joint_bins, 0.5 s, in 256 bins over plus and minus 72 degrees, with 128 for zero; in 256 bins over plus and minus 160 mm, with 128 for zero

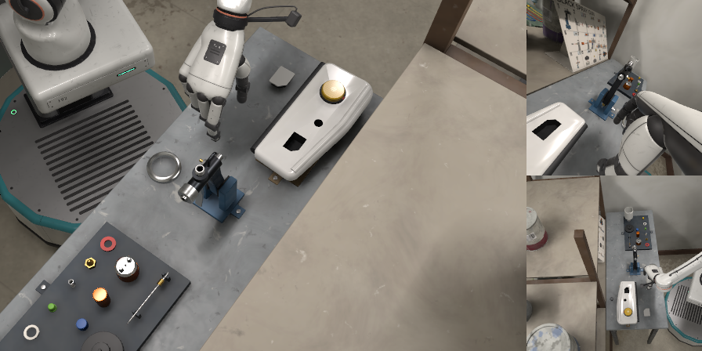R joints -45 3 117 -65 82 102, 483 214 97, 11 5 -99, 50 -87 1, 56, tips 21 14 177, 21 119 179, 9 62 106, -14 57 93, -30 55 84. Torso joints 386. Camera 1078 -128 1198, -36 27 -89, 51 86 5

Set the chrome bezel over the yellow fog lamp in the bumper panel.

150 107 154 129 105 113 104 128 128 128 128 128 128 128 128 128 128 128 128 128 128 128 128
